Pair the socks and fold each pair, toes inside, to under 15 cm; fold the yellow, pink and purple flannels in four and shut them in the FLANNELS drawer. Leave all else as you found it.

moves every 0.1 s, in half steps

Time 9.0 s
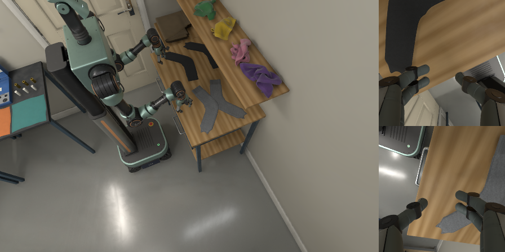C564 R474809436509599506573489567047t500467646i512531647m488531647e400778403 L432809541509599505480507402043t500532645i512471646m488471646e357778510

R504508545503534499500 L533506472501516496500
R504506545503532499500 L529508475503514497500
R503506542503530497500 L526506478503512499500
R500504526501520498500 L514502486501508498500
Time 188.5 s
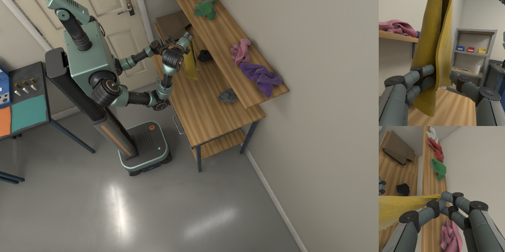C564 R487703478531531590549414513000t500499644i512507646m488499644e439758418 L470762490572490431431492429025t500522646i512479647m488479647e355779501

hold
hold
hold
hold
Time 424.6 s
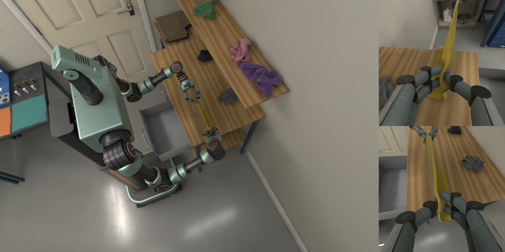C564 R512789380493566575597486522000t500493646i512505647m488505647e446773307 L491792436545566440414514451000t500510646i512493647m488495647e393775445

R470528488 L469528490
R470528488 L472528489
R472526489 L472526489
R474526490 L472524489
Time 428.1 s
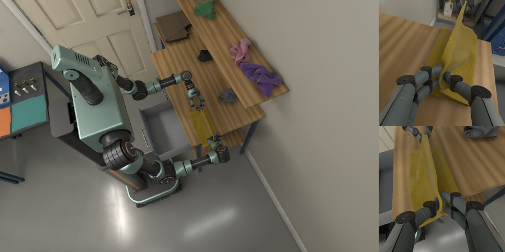C564 R519819384484568571599509513000t500493646i512505647m488505647e453771318 L499820440536568436418491443000t500510646i512493647m488495647e405771446

R519524507499502504500 L520524510
R517528506 L516526508
R517532506 L517526506
R515528506 L515524506
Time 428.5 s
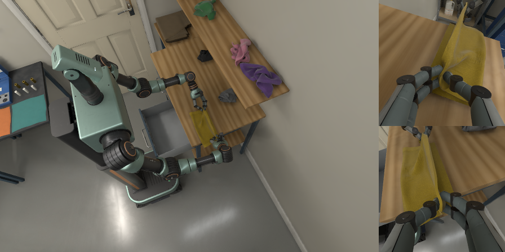C564 R523826386484568571599511512000t500493646i512505647m488505647e458768322 L504826442536568436419489443000t500510646i512493647m488495647e411768448

R507516503 L509516504
R502504501
hold
hold
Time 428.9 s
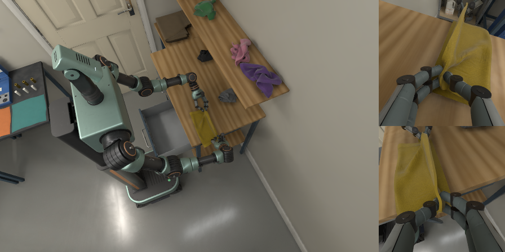C564 R525828387484569571599511512000t500493646i512505647m488505647e460767323 L505829443536568436419489443000t500510646i512493647m488495647e414766449

hold
hold
hold
hold
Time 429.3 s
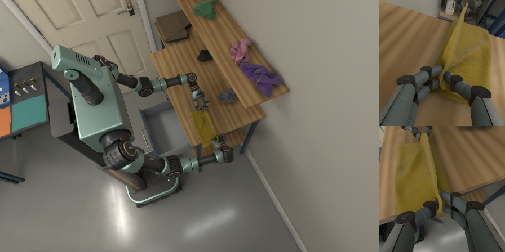C564 R525828387484569571599511512000t500493646i512505647m488505647e460767323 L505829442536568436419489443000t500510646i512493647m488495647e414767449

R494496498 L494496498
R491496496 L490496498
R489496496 L486496497
R491496496 L487496495
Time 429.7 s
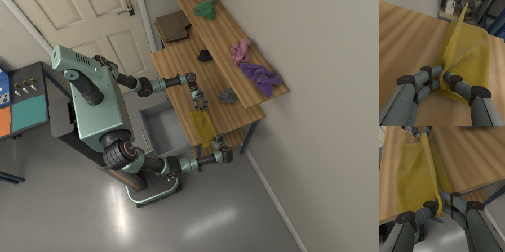C564 R524828386484569571599511512000t500493646i512505647m488505647e459768322 L504828442536568436419489443000t500510646i512493647m488495647e412768448

R491498496 L489496496
R491496496 L491496496
L493498497499500502500
hold
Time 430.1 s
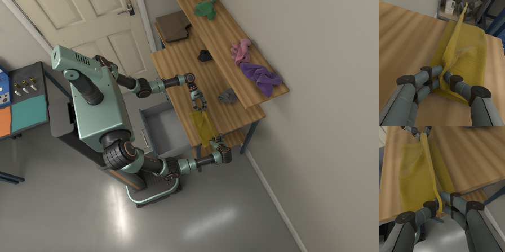C564 R522828386484569571599511512000t500493646i512505647m488505647e457769321 L502828441535568436419488443000t500510646i512493647m488495647e410769447

R498498499
hold
Rt500522487i500481490m500483491 Lt500477488m500517491
R499498497t500512492i500491494m500492495 L497496501t500487493i500509495m500508495
R501498498t500493498i500510498m500510499 L499496502t500505498i500491499m500490499
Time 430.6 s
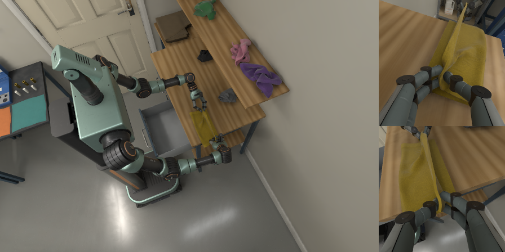C564 R522828385484569571599511512000t500493645i512505647m488505646e457769321 L502828442535568436419488443000t500510645i512493646m488494647e410769448

R503496499t500480500i500519499m500517499 L501496503t500518500i500482500m500479500
R502496501t500476501i500520500m500524501 L501498503t500521500i500479500m500480500
R502496501t500483501i500518501m500518501 L501498503t500516501i500483501m500484500
R502496501t500493500i500510500m500510500 Lt500506500i500492500m500492500
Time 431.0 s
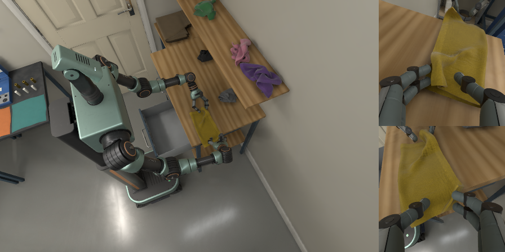C564 R523827386484569571599511512039t500470645i512526646m488527647e458769322 L503828442535568436419488443040t500530645i512472647m488473646e411768448

R503496499i500504500m500503500 L501496503m500497500
L501496503
R502496501
R502496501 L502496501
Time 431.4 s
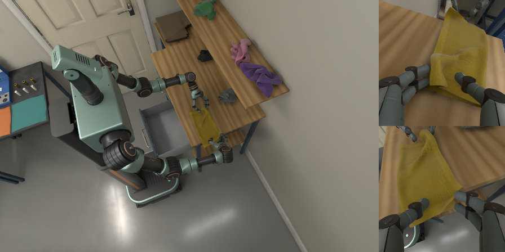C564 R524827386484569571599511512042t500470645i512529646m488529646e459768322 L503827443535568436419488443042t500530645i512471646m488471646e412768448

R502496501
R501496496 L501496503
R505494491 L496494509
R508490484 L495490519
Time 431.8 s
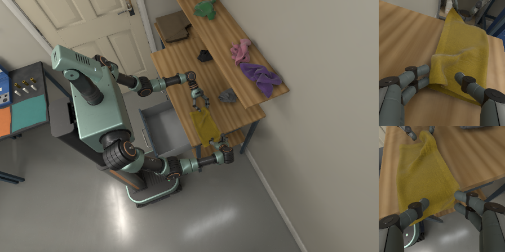C564 R525826385484569571599511512042t500470645i512529646m488529646e460768322 L504827444535568436419488443042t500530645i512471646m488471646e412767449

R510488478 L493488523
R511486476 L493486523
R509480471 L488480525
R506472468 L482472530
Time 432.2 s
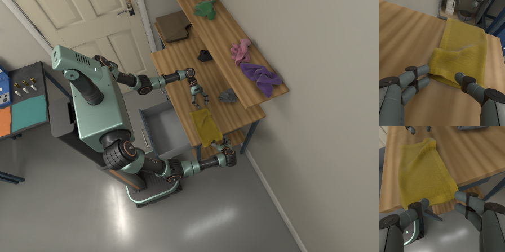C564 R528823379484569571599511512042t500470645i512529646m488529646e461767319 L502824450535568436419488443042t500530645i512471646m488471646e411766452

R504470463 L480468531
R503468465 L480468531
R505470465 L480470529
R504472467 L481472527
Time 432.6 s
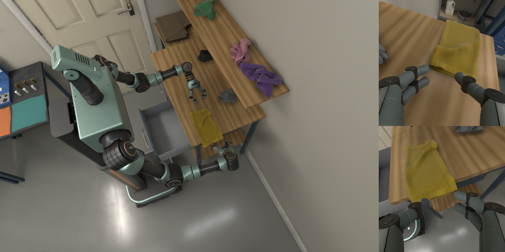C564 R529817372484569571599511512042t500470645i512529646m488529646e461767312 L498817456535568436419488443042t500530645i512471646m488471646e407767457

R502482479 L487482517
R499492491
hold
L498498499
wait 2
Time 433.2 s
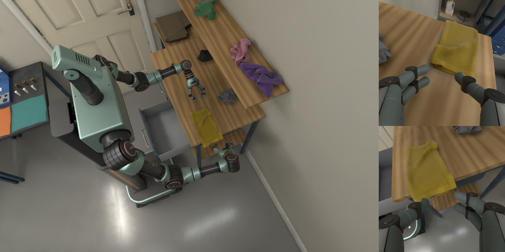C564 R529816370484569571599511512042t500470645i512529646m488529646e462766310 L497816458535568436419488443042t500530645i512471646m488471646e406767458

R486500509498496499500t500508500i500492500m500492500 L494500489503504499500t500492500i500508500m500508500
R473504520497492497500t500512500i500489500m500488500 L488504476507508498500t500489500i500512500m500512500
R467506524496490494500t500512500i500488500m500488500 L486506471509510499500t500488500i500512500m500512500
R467504524496490494500t500512500i500488500m500488500 L487504472509510499500t500488500i500512500m500512500
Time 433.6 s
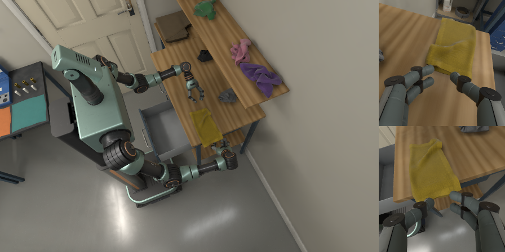C564 R525817373482570569598509516022t500480645i512519646m488519647e459768312 L495817454533571437416491446022t500520645i512481647m488481647e405768456

R467504524496490494500t500503499i500498499m500497499 L487504472509510499500t500497499i500502499m500502499
R469506525496490494500t500510496i500492497m500492497 L486506471509510499500t500491496i500508497m500508497
R469506525496490494500t500501500i500499500m500499500 L487506473509510499500t500499500i500501500m500501500
R469504525496490494500t500508498i500493499m500493499 L487506473507510498500t500492498i500507499m500507499
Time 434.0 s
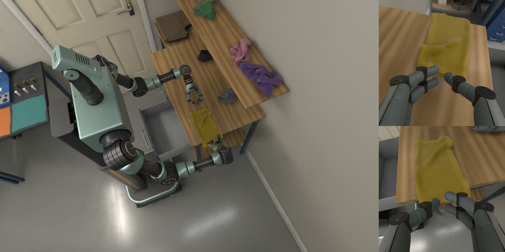C564 R519818379480573565597506523005t500489643i512512645m488511645e454771316 L493819448529574440413494452006t500512643i512488645m488488645e403771451

R469504525496490494500t500513494i500490496m500489496 L487504472507510498500t500487494i500511496m500511496
R467506524496490494500t500498501i500501501m500501501 L486506471509510499500t500501502i500500501m500501501
R468506522494490493500t500502500i500498500m500498500 L487506472509510499500t500501502i500500501m500500501
R470504523494490493500t500493504i500504503m500505503 L487504473509510499500t500500501i500500501m500500501
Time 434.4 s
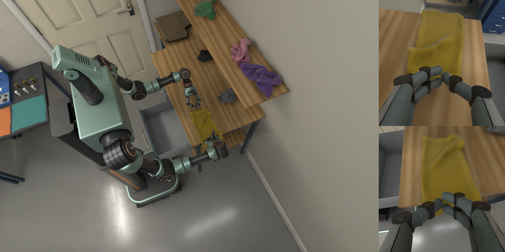C564 R513820383479576561595502530000t500493643i512508645m488508645e450773321 L490820443525578442409498458000t500508644i512492645m488492645e402773446

R467506524496490494500t500500501i500499500m500499500 L487504472508510501500t500503502i500498502m500497502
R467506524496490494500t500495502i500502501m500503501 L487506473508510501500t500504502i500497501m500497501
R472508522i500502501 L492508477506506500500m500497501
R478510519496498499500 L492510482504502500500
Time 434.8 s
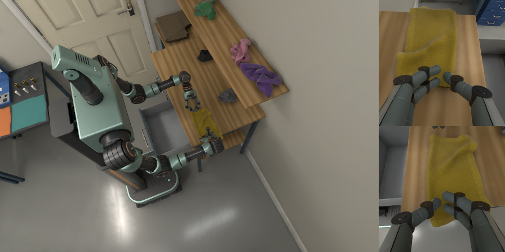C564 R507822389478579557593500536003t500489645i512509646m488510646e445774326 L488822437521581445407500464003t500511645i512490646m488490646e401774440

R481512516 L493512484
R481510516498500499500 L494512487504500501500
R479512515496500499500 L495510485
R482512514 L495510485504500501500
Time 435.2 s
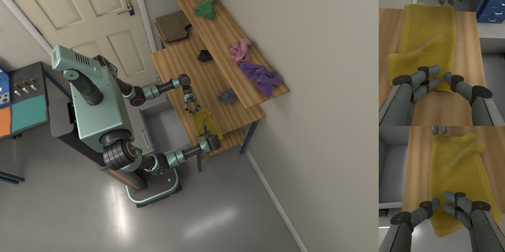C564 R503825392479581555593500536005t500488645i512510647m488510646e441775330 L487825434521582447407500464004t500511645i512489646m488490646e401775437

R488514508 L495514490
R495516502 L497516497
R498516499 L498518499
R498516499 L497516501
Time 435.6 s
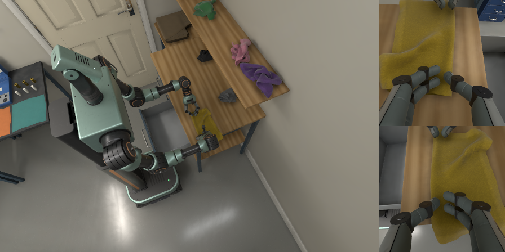C564 R501828393479581555593500536005t500488645i512510647m488510646e440775331 L487828433520583448407500464004t500511645i512489646m488490646e401775436

R494510498 L492510499
R491502496 L486502497
R489496496 L483498494
R489496496 L483498494
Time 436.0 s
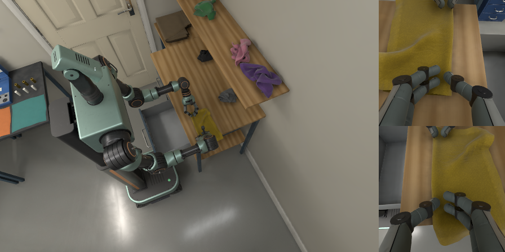C564 R500830393479581555593500536005t500488645i512510647m488511646e439775330 L485830433520583448407500464005t500511645i512489646m488490647e398775435

R489498496 L483498494
R489500496 L482498495
R489498496 L482498495
R491496496 L482498495
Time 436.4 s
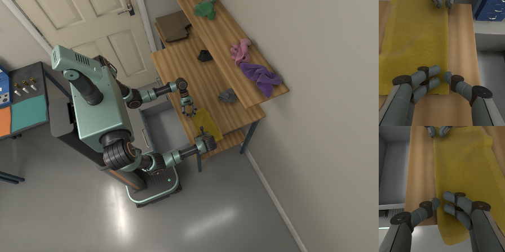C564 R498830392479581555593500536005t500488645i512510647m488511646e437776330 L482830432520583448407500464005t500511645i512489646m488490647e395776434

R494488493 L487488499
R499480491 L494478504
R502474490 L495474507
R504472489 L496474509498500499500
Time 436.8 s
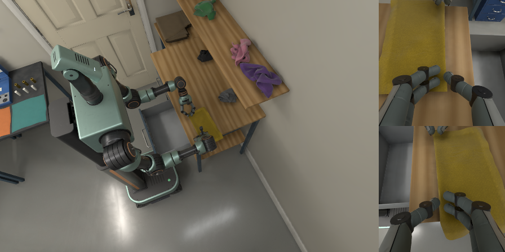C564 R498826391479581555593500536005t500488645i512510647m488511646e436776329 L480826432520583448407500464005t500511645i512489646m488490647e394777434

R515472478504500500500 L499472525495500496500
R526470467509500499500 L501468541490500492500
R532470461513502501500 L503470548488500491500
R533470459513502501500 L504470551488498491500
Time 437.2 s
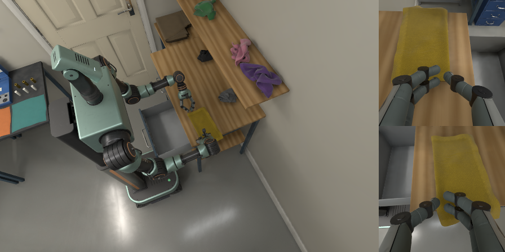C564 R503820385479578559594498535005t500488645i512510647m488511646e440776322 L480820440524579443407502464005t500511645i512489646m488490647e392776443

R532470461513502499500 L503470548488498491500
R532468461513502499500 L502468550489498489500
R532470461513500501500 L502470550489498489500
R530472462513500501500 L502472546488500491500
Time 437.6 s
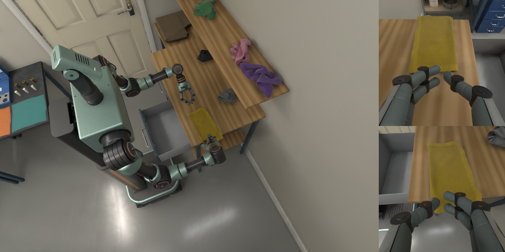C564 R510814377480572566594495534005t500488645i512510647m488511646e446774312 L481814450530572438408505462005t500511645i512489646m488490647e391773455

R520482476 L502482529491500495500
R506492490 L500490511
R498498499 L498498499
hold
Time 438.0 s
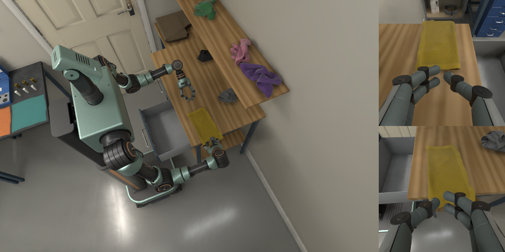C564 R513812374480570569594494534005t500488645i512510647m488511646e449773308 L482812454532569435408506462005t500511645i512489646m488490647e391771459

hold
hold
hold
L499500497
hold
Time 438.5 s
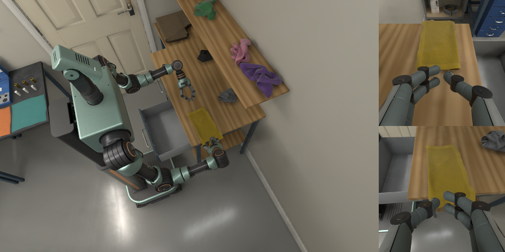C564 R513812374480570569594494534005t500488645i512510647m488511646e449773308 L482812454532569435408506462005t500511645i512489646m488490647e391771458

hold
hold
B501502500
B504509500
B509520500
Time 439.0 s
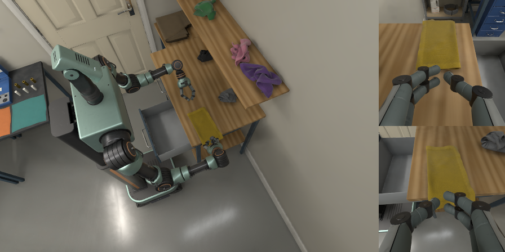C564 R513812375480569569594494534005t500488645i512510647m488511646e449773310 L482812455532569435408506462005t500511645i512489646m488490647e391771460

B514532499
B518542499
B522551499
L498500506 B524556499
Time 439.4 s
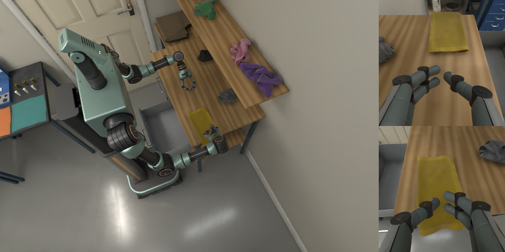C564 R514812396480570569594494533005t500488645i512510647m488511646e449773328 L483812476531569435408506462005t500511645i512489646m488490647e392771478

B526559499
B526560499
B527560499
B525558499
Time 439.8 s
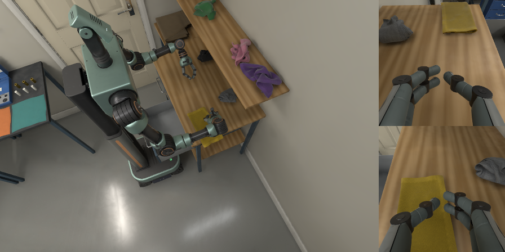C564 R515812424481570569594494533005t500488645i512510647m488511646e450773355 L485812504531569435408506462005t500511645i512489646m488490647e394771505

B524555499
B520547499
B517540500
B513530500
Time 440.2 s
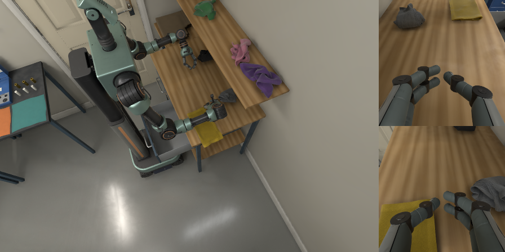C564 R516812445481570569594494533005t500488645i512510647m488511646e451773377 L486813526531569434408506462005t500511645i512489646m488490647e395771528

B509520500
B504508500
hold
hold
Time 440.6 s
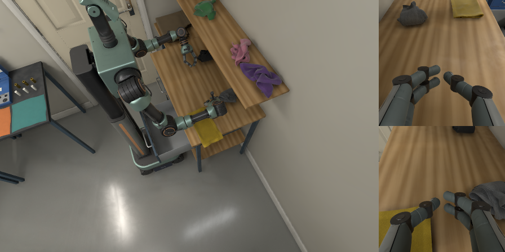C564 R516812448481570569594494533005t500488645i512510647m488511646e452773383 L486812529531569435408506462005t500511645i512489646m488490647e395771534

hold
hold
hold
hold
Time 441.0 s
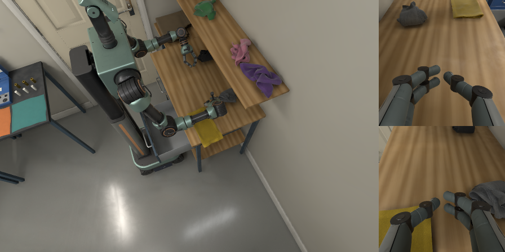C564 R516812448481570569594494533005t500488645i512510647m488511646e452773383 L486812529531569435408506462005t500511645i512489646m488490647e395771533

hold
hold
hold
hold
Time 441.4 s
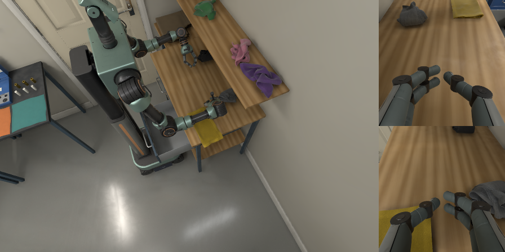C564 R516812448481570569594494533005t500488645i512510647m488511646e452773383 L486812529531569435408506462005t500511645i512489646m488490647e395771534

R493500495495488492500t500492500i500508500m500508500
R487502489491474484500t500483500i500517500m500517500
R484502485488468481500t500477500i500524500m500524500
R484502485488470481500t500482500
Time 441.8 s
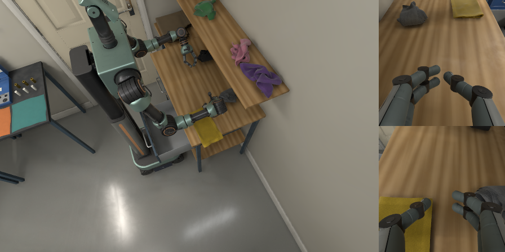C564 R514813446477576560586486549042t500469645i512529647m488529647e452773385 L486812529531569435408506462005t500511645i512489646m488490647e395771534

R484502485488470481500
R482502485488468481500
R482502485489468479500
R483502487488468481500
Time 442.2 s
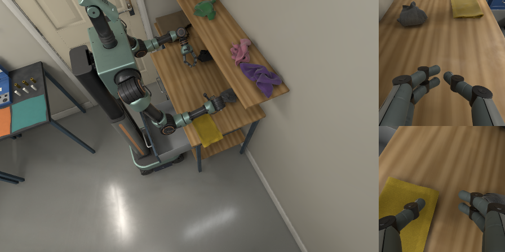C564 R511814443477584549570480568056t500463645i512536647m488536646e450774387 L486812529531569435408506462005t500511645i512489646m488490647e395771534

R483502487488470481500
R484502485488468481500
R482504485488468481500
R482504485488470481500
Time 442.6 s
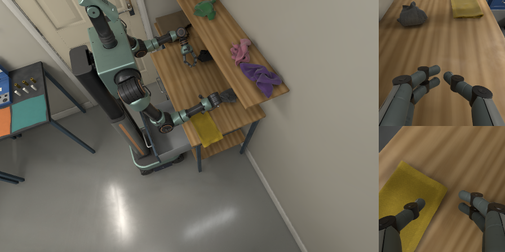C564 R508815439480591536549478584056t500463645i512536647m488536646e447775390 L486812529531569435408506462005t500511645i512489646m488490647e395771534

R482504485488470481500
R484502485488468481500
R483502487488470481500
R482504487488470481500
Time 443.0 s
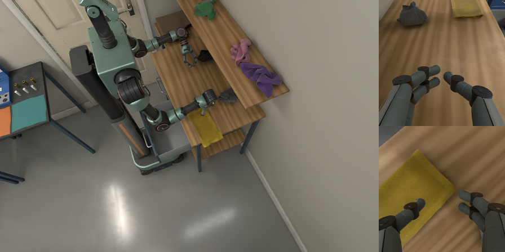C564 R505816436487596524526480594056t500463645i512536647m488536646e441777394 L486812529531569435408506462005t500511645i512489646m488490647e395771534

R482504485488468481500
R482504485488468481500
R483510487489466485500
R486516492487466489500
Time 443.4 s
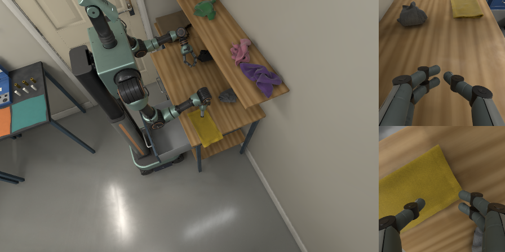C564 R501818433494599514500486599056t500463645i512536647m488536646e433778398 L486812529531569435408506462005t500511645i512489646m488490647e395771534

R488520493486464491500
R488522493486464491500
R486522492486464491500
R486518492488466493500
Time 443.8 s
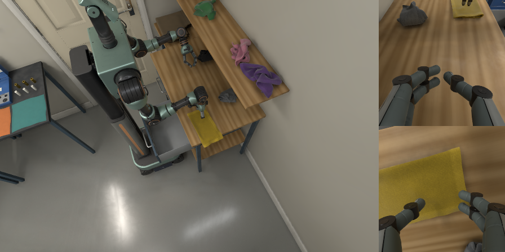C564 R499823432498600503474497597056t500463645i512536647m488536646e427778403 L486812529531569435408506462005t500511645i512489646m488490647e396771534

R491510495491478495500
hold
hold
hold
R498500499
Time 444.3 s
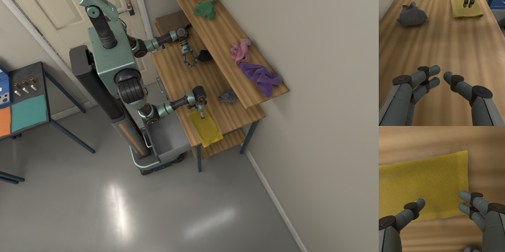C564 R499824431500600500468500595056t500463645i512536647m488536646e424778406 L486812529531569435408506462005t500511645i512489646m488490647e396771534

R498500499500498500500
R498510499500494500500
R500518500500488500500
R498524499500486500500
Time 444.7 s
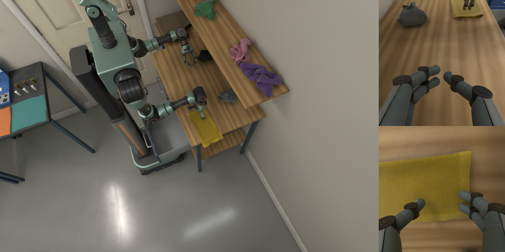C564 R499827432500600500462500593056t500463645i512536647m488536646e424778405 L486812529531569435408506462005t500511645i512489646m488490647e396771534

R500524500502486501500
R498522499
R498518499
R498516499
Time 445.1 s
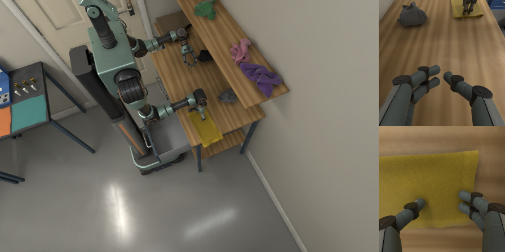C564 R498831432499600500458499591056t500463645i512536647m488536646e424778404 L486812529531569435408506462005t500511645i512489646m488490647e396771534

R499514497
R499510497
hold
hold
R500506496498500499500t500504500i500496500m500496500
